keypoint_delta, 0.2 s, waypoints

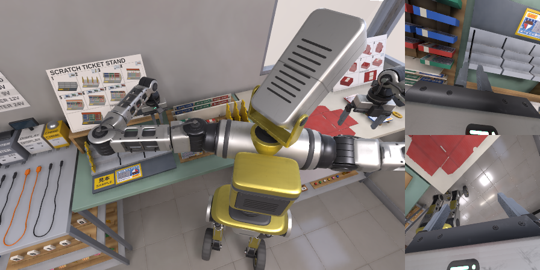R 592 575 549, 0 100 0, 98 0 -20, 110. L -239 674 689, 0 100 0, -95 0 -32, 20. Base. Camera 852, -2 75 66, 100 3 0

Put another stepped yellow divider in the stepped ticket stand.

R500500500 L551501518501500500501500500 B500500500
